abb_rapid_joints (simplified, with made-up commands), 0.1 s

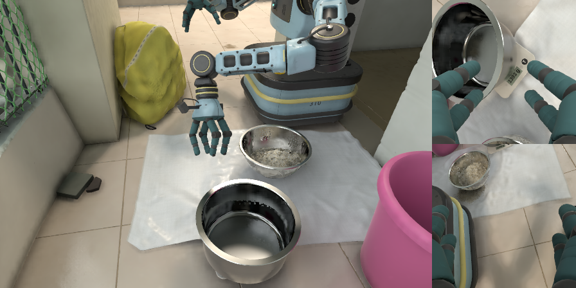R joints 37 40 -24 119 95 -86 74, 411 -67 390, -1 76 -65, 95 -19 -24, 112, tips 19 -66 131, 19 66 131, -19 66 131, -19 -66 131. L joints 61 70 -73 92 -133 91 -35, 479 524 228, 5 57 -82, 52 -72 -46, 48, tips 19 32 131, 19 -32 131, -19 -32 131, -19 32 131. Torso joints 32. Camera 578 1111 713, -15 -77 -62, -98 19 1
T_ROB_R: MoveAbsJ [37.3,40.1,-24.5,119.2,94.9,-86.5,74.2], v10, fine, tool0;
T_ROB_R: g_MoveTo 111.7;
T_ROB_R: Set_thumb [18.6,-65.8,131.2];
T_ROB_R: Set_index [18.6,65.7,131.2];
T_ROB_R: Set_middle [-18.6,65.7,131.2];
T_ROB_R: Set_ring [-18.6,-65.7,131.2];
T_ROB_L: MoveAbsJ [61.2,69.5,-73.3,91.7,-133.2,90.8,-35.3], v10, fine, tool0;
T_ROB_L: g_MoveTo 48.1;
T_ROB_L: Set_thumb [19.0,31.8,131.4];
T_ROB_L: Set_index [18.6,-32.5,130.8];
T_ROB_L: Set_middle [-18.6,-32.4,131.2];
T_ROB_L: Set_ring [-18.6,32.4,130.6];
Set_torso [32.3];

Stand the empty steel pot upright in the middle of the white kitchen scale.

Stop;
